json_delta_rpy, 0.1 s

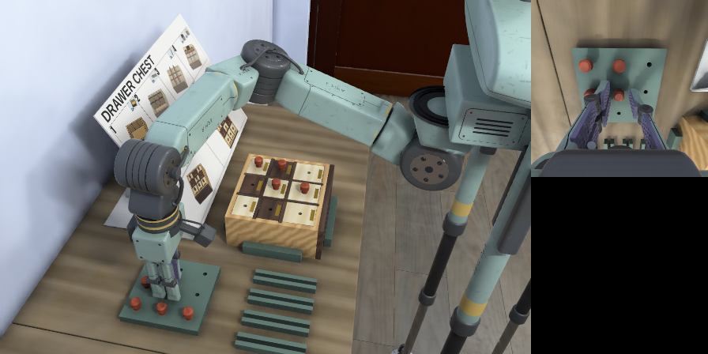R 647 319 40, 0 0 -100, 0 -100 0, 29. Base. Camera 383 802 720, 16 -74 -65, -98 -21 0

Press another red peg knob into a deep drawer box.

{}
